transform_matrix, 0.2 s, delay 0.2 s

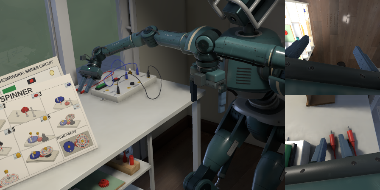R 382 -711 795, 72 29 -63, 37 -93 -1, 30. L 395 130 1006, 0 0 -100, 0 100 0, 110. Base. Camera 1313 989 1615, -55 -72 -41, -78 63 -6
right matrix: 0.589 0.369 0.719 0.382 0.230 -0.929 0.289 -0.711 0.775 -0.005 -0.632 0.795; gripper: 0.030
left matrix: -1.000 0.000 0.001 0.395 0.000 1.000 -0.001 0.130 -0.001 -0.001 -1.000 1.006; gripper: 0.110
base: 0.000 0.000 0.000

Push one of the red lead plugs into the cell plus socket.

right matrix: 0.595 0.372 0.712 0.381 0.231 -0.928 0.292 -0.711 0.770 -0.009 -0.638 0.792; gripper: 0.000
left matrix: -1.000 -0.001 0.000 0.396 -0.001 1.000 -0.001 0.130 0.000 -0.001 -1.000 1.006
